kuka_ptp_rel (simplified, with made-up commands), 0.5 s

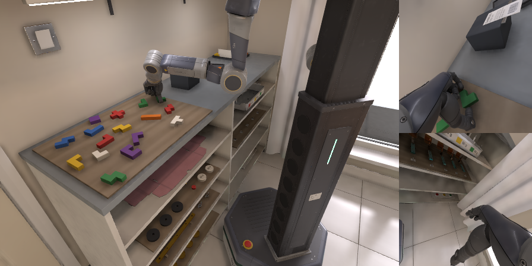R joints -24 18 143 52 25 -59 -136, 220 -331 625, -1 0 -100, 100 1 -1, 96, tips 15 -12 123, 21 106 124, 4 106 125, -13 107 122, -28 104 102. L joints 40 10 26 87 27 -76 -59, 345 498 880, 0 -1 -100, -99 -16 0, 31, tips 16 -15 108, 16 -79 108, 6 -43 74, -10 -40 66, -21 -39 59. Torso joints 716. Base. Camera -620 503 1327, 81 -16 -56, -22 -98 -4

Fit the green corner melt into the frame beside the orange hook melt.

L: PTP_REL {A1 -0.02, A2 -0.07, A3 0.00, A4 0.05, A5 0.03, A6 0.03, A7 0.01}
L: GRIP(22.9)
L: SET_thumb({thumb_x 0.6, thumb_y -6.5, thumb_z -1.6})
L: SET_index({index_x 0.5, index_y 6.9, index_z -0.9})
